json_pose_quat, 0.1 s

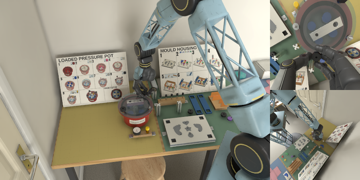R 647 -317 138, 0 1 -100, 99 14 0, 24, tips 0 -20 175, 30 7 174, 0 27 179, -30 8 174. Camera 137 536 974, 43 -64 -64, -85 -53 -4
{"arm": {"position": [0.647, -0.317, 0.138], "rotation": [0.003, -0.656, -0.755, -0.002], "gripper": 0.024, "thumb": [0.000, -0.020, 0.175], "index": [0.030, 0.007, 0.174], "middle": [0.000, 0.027, 0.179], "ring": [-0.030, 0.008, 0.174]}}

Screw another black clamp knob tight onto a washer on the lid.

{"arm": {"position": [0.650, -0.314, 0.139], "rotation": [0.002, -0.814, -0.581, 0.003], "gripper": 0.009, "thumb": [0.000, 0.001, 0.166], "index": [0.030, 0.006, 0.174], "middle": [0.000, 0.007, 0.173], "ring": [-0.030, 0.007, 0.173]}}
